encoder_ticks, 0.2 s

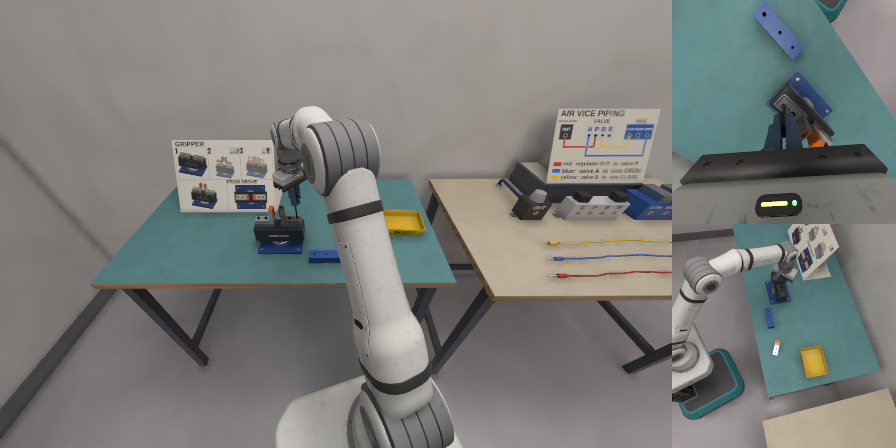R joints -6 34 77 0 69 -27, 671 68 191, 0 0 -100, -55 83 0, 4. Torso joints 490. Base. Head -17 41. Camera 4 126 669, 72 -21 -66, -29 -96 0
1976,2434,2922,2048,2835,1738,4,490,0,0,2048,1859,2519

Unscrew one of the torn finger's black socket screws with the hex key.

1973,2430,2928,2044,2829,2044,0,490,0,0,2048,1859,2518
